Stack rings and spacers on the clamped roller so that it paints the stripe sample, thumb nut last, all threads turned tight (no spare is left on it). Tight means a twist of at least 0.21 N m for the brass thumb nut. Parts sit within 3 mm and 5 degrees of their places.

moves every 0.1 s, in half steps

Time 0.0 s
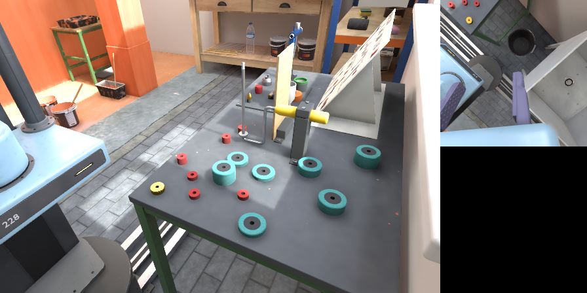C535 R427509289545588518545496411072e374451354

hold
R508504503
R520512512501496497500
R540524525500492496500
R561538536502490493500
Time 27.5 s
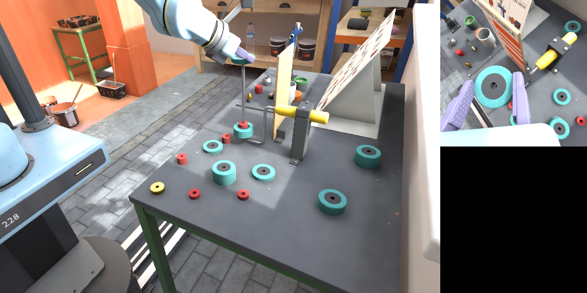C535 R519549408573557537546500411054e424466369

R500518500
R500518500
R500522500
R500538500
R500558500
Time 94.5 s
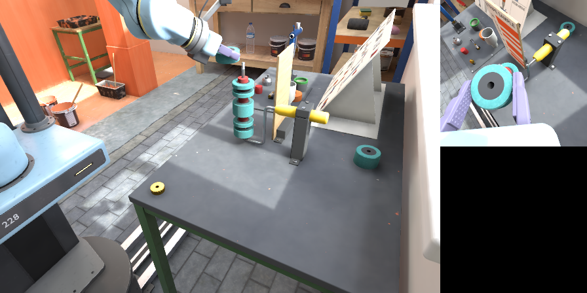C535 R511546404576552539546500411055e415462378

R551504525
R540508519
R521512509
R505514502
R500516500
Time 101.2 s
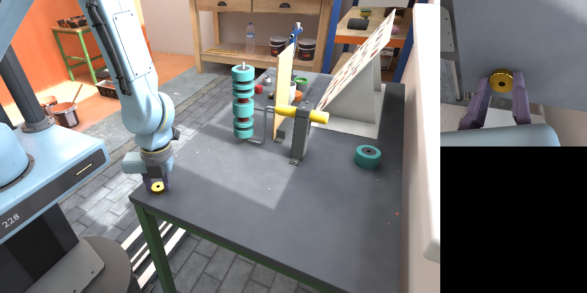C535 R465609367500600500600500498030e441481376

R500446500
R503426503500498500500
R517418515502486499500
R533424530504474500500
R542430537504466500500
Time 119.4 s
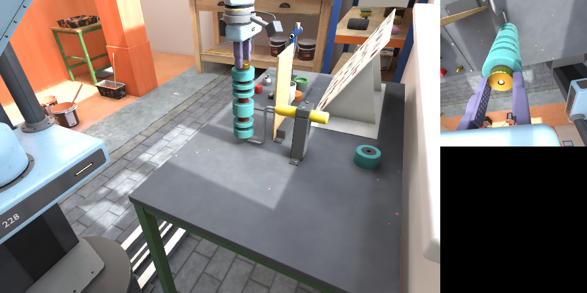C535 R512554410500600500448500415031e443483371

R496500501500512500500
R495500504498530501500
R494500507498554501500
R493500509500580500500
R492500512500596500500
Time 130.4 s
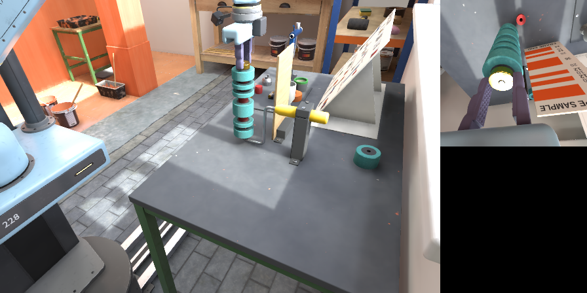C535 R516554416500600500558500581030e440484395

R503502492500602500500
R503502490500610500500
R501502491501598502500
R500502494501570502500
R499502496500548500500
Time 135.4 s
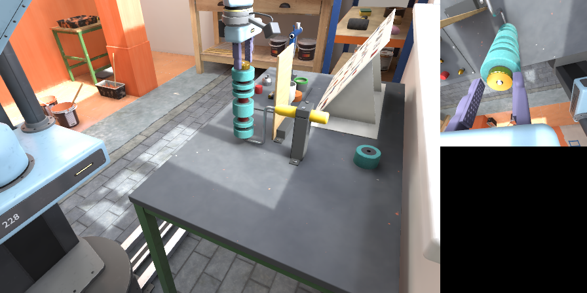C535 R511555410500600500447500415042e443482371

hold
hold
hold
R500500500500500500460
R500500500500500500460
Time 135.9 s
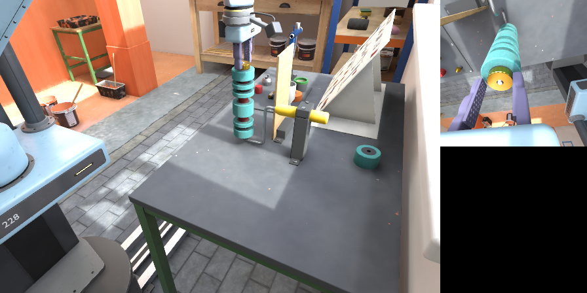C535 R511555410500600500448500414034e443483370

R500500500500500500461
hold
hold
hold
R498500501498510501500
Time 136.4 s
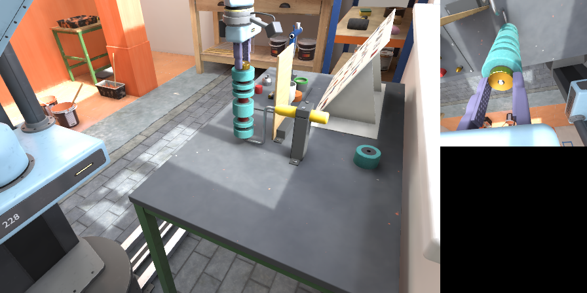C535 R511555410501600500448501414031e443483370

R496500501499530503500
R493500505501554502500
R492500507500578500500
R493500509498594501500
R494500511498602501500
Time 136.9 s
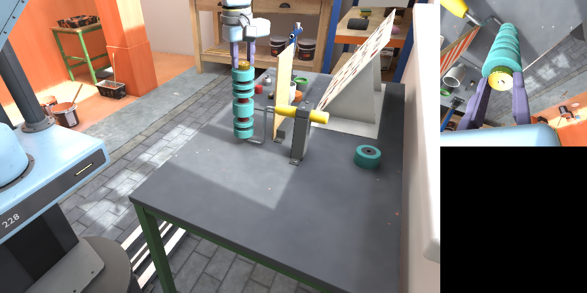C535 R510555412500600500406500466031e441481375

R496502512498602501500
R498502512498604501500
R500502511498600501500
R501502508500576500500
R500502504500550500500
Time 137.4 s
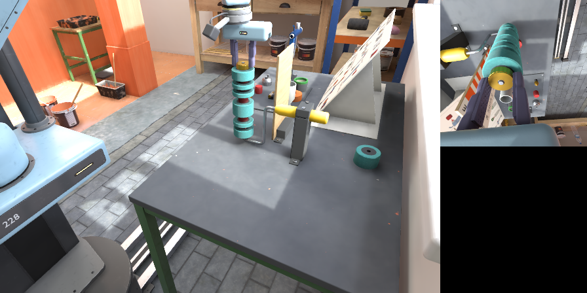C535 R511555415501600501412501547031e439480382

R499502503499538503500
R499502503499536503500
R499502503501536502500
R499502503500536500500
R500502500499536503500
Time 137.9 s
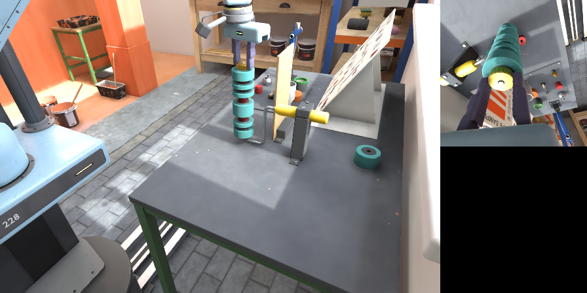C535 R511555416501600500433500574031e439481385

R500502500499536503500
R500502500499536503500
R500502500500538500500
R500502500500538500500
R500502500499540503500
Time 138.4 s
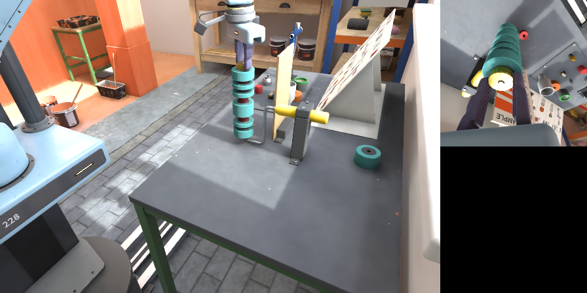C535 R512555417501600500459500591031e439481388

R503502501499564503500
R506502500499590503500
R506502498499578503500
R501502497501554502500
R499502498501540502500
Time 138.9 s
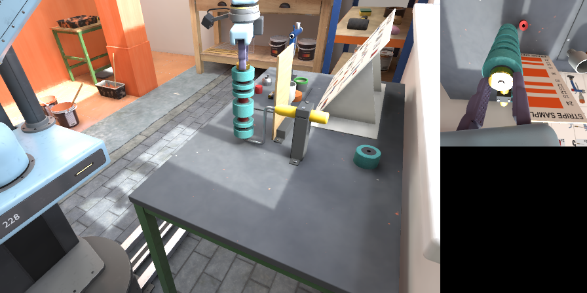C535 R515555417501600500524500597031e440483392

R499502498499538503500
R499502498499538503500
R499502498498540501500
R502502495498564501500
R503502492501592502500
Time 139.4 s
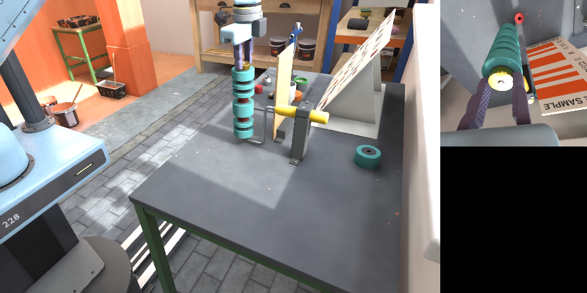C535 R517555416501600500568500574031e440484395

R505502490501606502500
R502502488501610502500
R499502487500610500500
R497502486500608500500
R493502488500608500500e491504532
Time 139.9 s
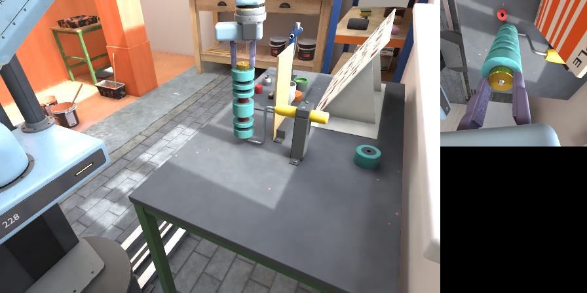C535 R517555412500600500598500479031e439486401

R491502488500610500500
R489502489498610501500
R487502490498606501500
R489502494500586500500
R492502497500558500511
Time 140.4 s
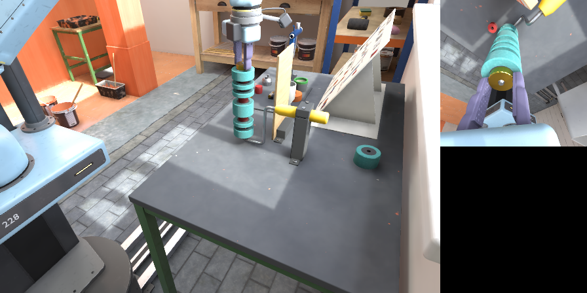C535 R515555410500600500542500409031e436487409

R495502498500532500500
hold
hold
hold
R501500497
R502500495500498500500
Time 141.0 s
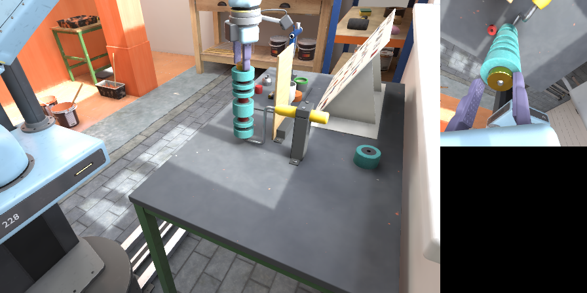C535 R515555409500600500534500406042e435487410

R505500496500482500500
R507500502500460500500
R511500506500430500500
R513500510500404500500
R510500513501392502500
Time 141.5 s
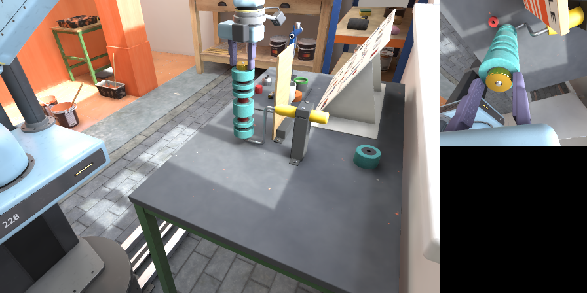C535 R517555411500600500582500443042e438487405

R508500516501390502500
R505500517500392500500
R501500519500392500500
R497500519500392500500
R496500517500392500500
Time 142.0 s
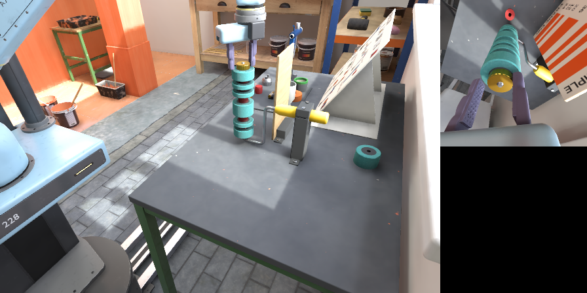C535 R518555415500600500591500542042e440486399

R491498514500390500500
R488500513500390500500
R485500510501392502500
R483500507501392502500
R482500503500392500500
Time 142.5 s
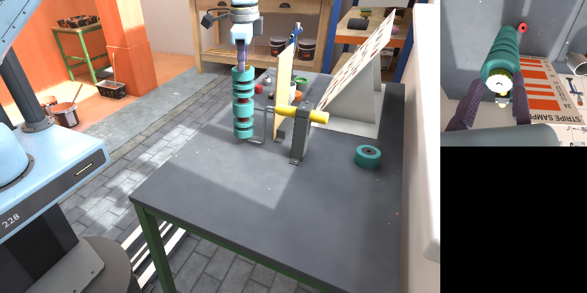C535 R514555418500600500508500600042e440484393

R482500498500392500500
R483500496500392500500
R484500493500390500500
R486498491500390500500
R489500487502392499500
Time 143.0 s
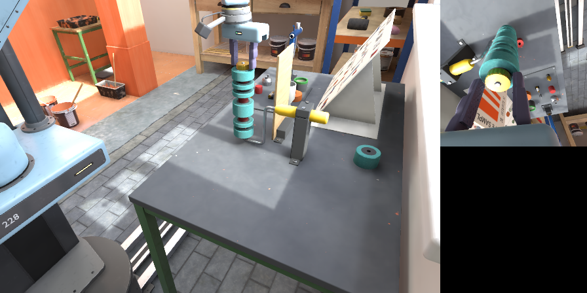C535 R510555416500600500418500557042e439480385

R492500484502394499500
R495500483500396500500
R498500484500396500500
R502500484500396500500
R504500483500400500500
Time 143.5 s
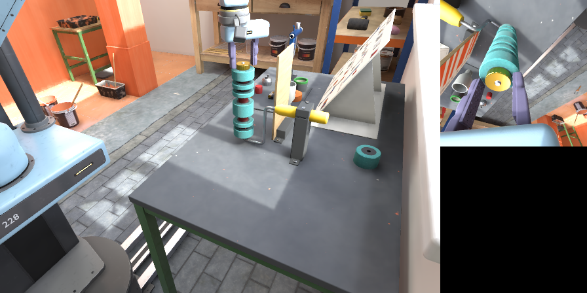C535 R509555412500600500408500462042e440480375

R508500486501400502500
R509500490501412502500
R511500496500434500500
R508500499500458500500
R504502499500484500500
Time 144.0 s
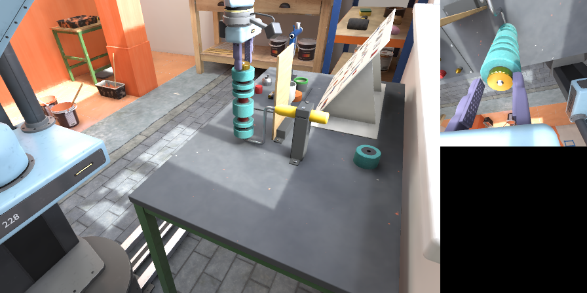C535 R511555410500600500448500415042e443483371

R500500500
hold
hold
R500500500500500500460
R500500500500500500460
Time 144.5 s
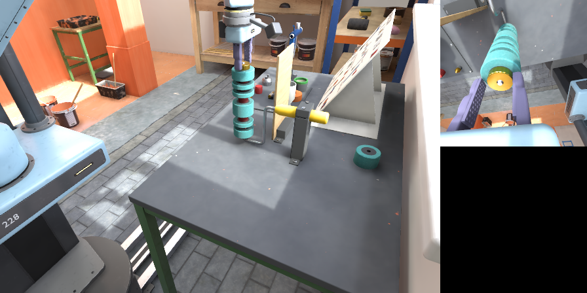C535 R511555410500600500448500414036e443483370

R500500500500500500460
hold
hold
hold
R497500499500512500500
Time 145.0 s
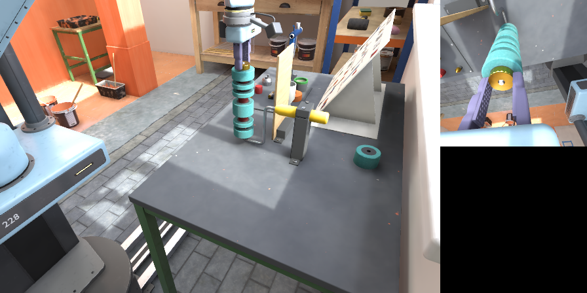C535 R511555410500600500447500415030e443483371

R496500501500532500500
R495500504500556500500
R492500507500580500500
R493500509500594500500
R494500511500602500500
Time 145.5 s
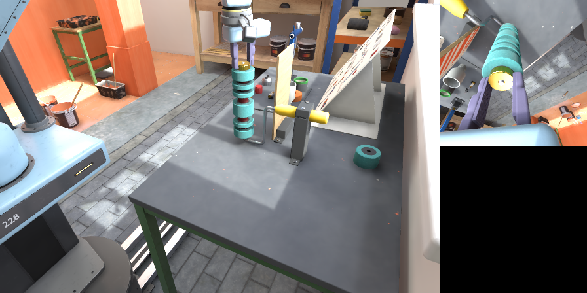C535 R510555412500600500406500467030e441481375

R495500510500606500500
R498500512498606501500
R500500511498606501500
R502500510498608501500
R504500509500602500500
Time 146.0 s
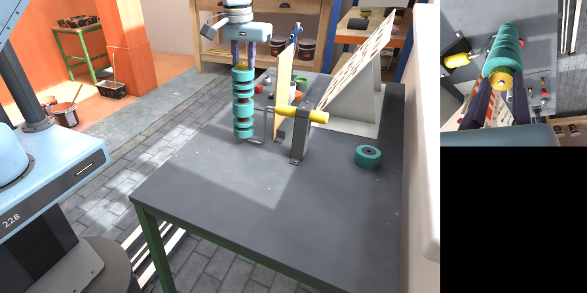C535 R511555416500600500421500562030e440481383

R502500506500576500500
R499500503498550501500
R498500501499540503500
R498500501499538503500
R498500501499538503500
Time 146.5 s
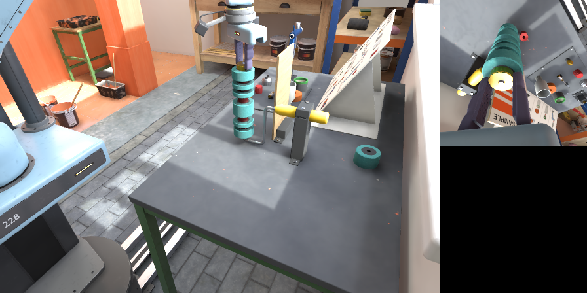C535 R513555417501600500457500590030e440481387

R498500501499538503500
R498500501501538502500
R498500501501538502500
R498500501499538503500
R498500501499538503500
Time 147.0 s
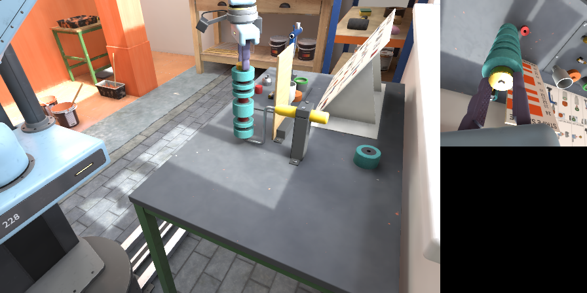C535 R514555417501600500490500599030e440482390

R498500501501538502500
R500500500501546502500
R504502499501572502500
R506502498501590502500
R503502497501574502500
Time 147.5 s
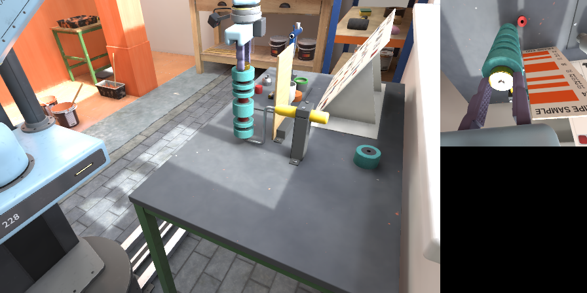C535 R516555416501600500548500588030e440484394

R499502498501552502500
R499502498501540502500
R497502499501538502500
R497502499501536502500
R499502498501544502500
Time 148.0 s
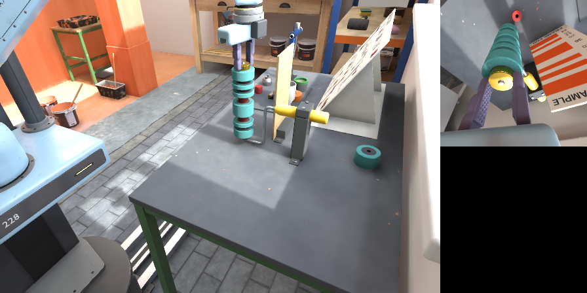C535 R517555415500600500578500563030e440485396

R500502494500572500500
R501502491500596500500
R498502490500606500500
R497502488500610500500
R495502487500612500500
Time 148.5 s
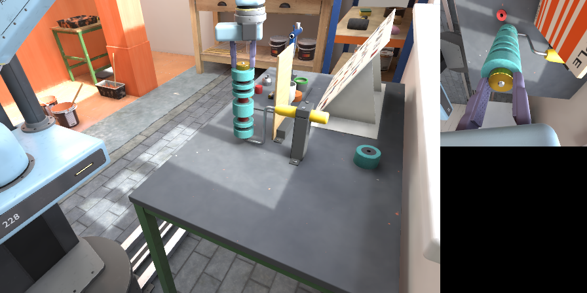C535 R518555412500600500597500476032e439486401

R498500505500468500500
hold
R500498511
hold
hold
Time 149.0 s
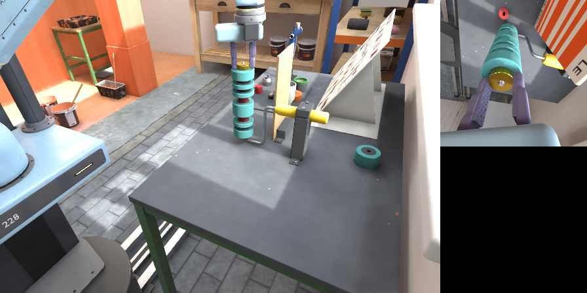C535 R518555413501600499600499501031e439486400

R498498501500506500500
R496498500500514500500
R496498500500518500500
R496498500501516502500
R496498500501512502500
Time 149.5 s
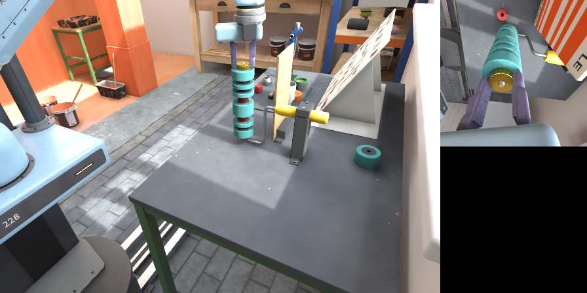C535 R518555413501600499600499491031e439486401

hold
hold
R500500500500500500500
hold
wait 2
R498500501500500500519
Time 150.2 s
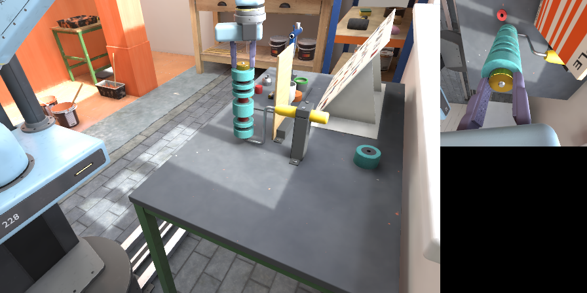C535 R518555413501600499599499490031e439486401

hold
hold
hold
R497498499
R499490498501500497500
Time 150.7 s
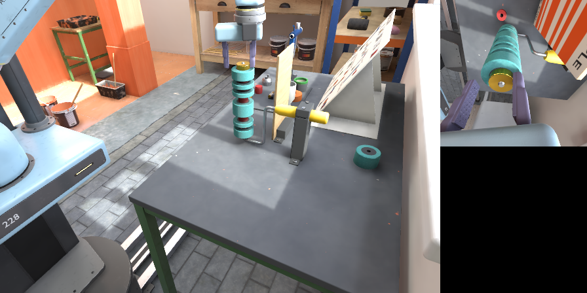C535 R518555413501600499599499490050e439486401

R501480497502500495500
R504464499504500488500
R505452496506498478522
R500450489508496471500
R496452480508498467500
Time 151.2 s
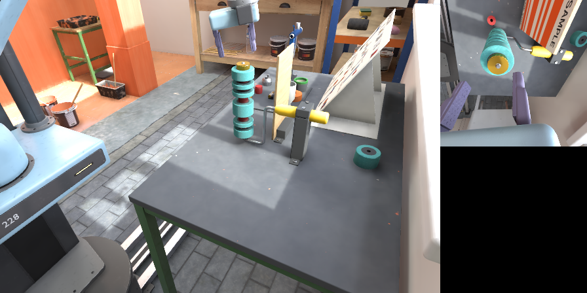C535 R518544411520598505598481491070e431477398

R491460467508498467500
R485466456509498468500
R483470451511500468500
R483472451511500468500
R484474448511502468500
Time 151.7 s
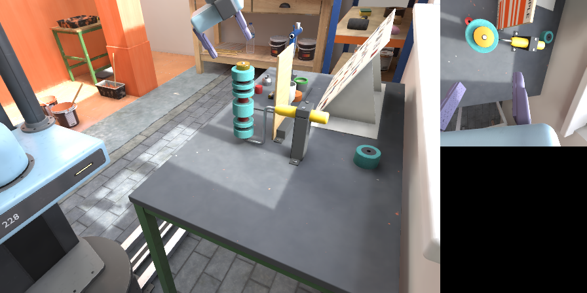C535 R515536400546588514589455488072e415463387

R484474448511502468500
R484476455508502471500
R486478460508502476500
R489484472506502483500
R492490480505502490500
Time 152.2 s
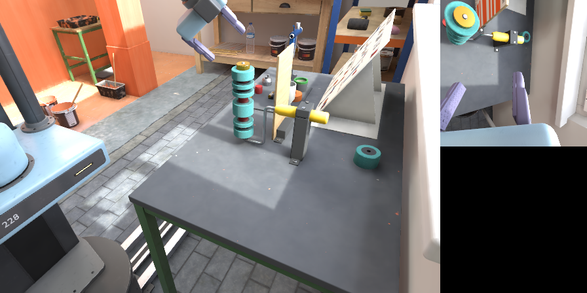C535 R511530388567571519574435481072e405457374

hold
R501500497
R500500500
hold
hold
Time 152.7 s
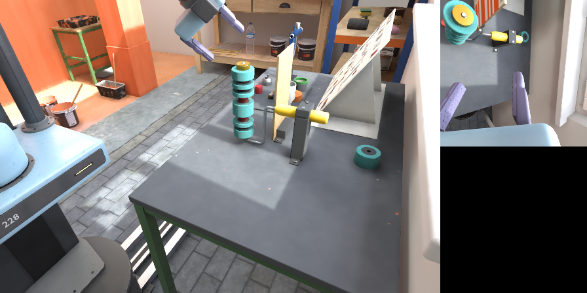C535 R510529388568571520573435481072e404456372

hold
hold
hold
hold
hold
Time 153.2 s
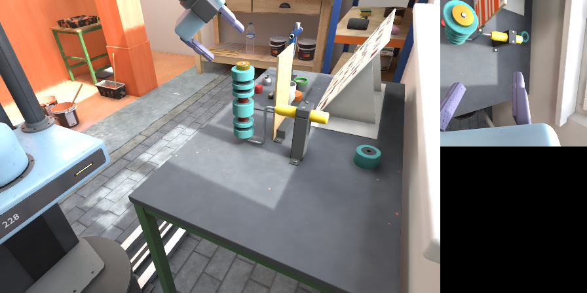C535 R510529388568571520573435481072e404456372

hold
hold
hold
hold
hold
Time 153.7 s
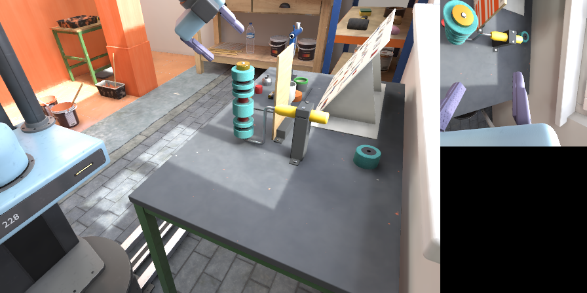C535 R510529388568571520573435481072e404456372

done
